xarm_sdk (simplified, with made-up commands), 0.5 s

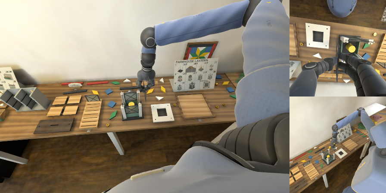R 657 -274 290, 9 3 -100, 27 96 6, 0, tips 0 -10 175, 15 10 178, -15 10 178. Base. Camera 126 -40 905, 58 -26 -77, -40 -91 0
arm.set_servo_cartesian([656.8, -273.6, 290.3, 176.7, 4.4, 164.1])
arm.set_gripper_position(0)
arm.move_thumb(0.0, -10.3, 174.9)
arm.move_index(15.2, 10.1, 177.9)
arm.move_middle(-15.2, 10.5, 177.7)
base.move(0.0, 0.0, 0.0)

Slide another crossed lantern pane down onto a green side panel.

arm.set_servo_cartesian([667.3, -230.5, 285.5, 176.2, 3.9, 163.5])
arm.move_thumb(0.0, 3.8, 168.8)
arm.move_index(15.2, -4.8, 171.0)
arm.move_middle(-15.2, -5.3, 169.9)
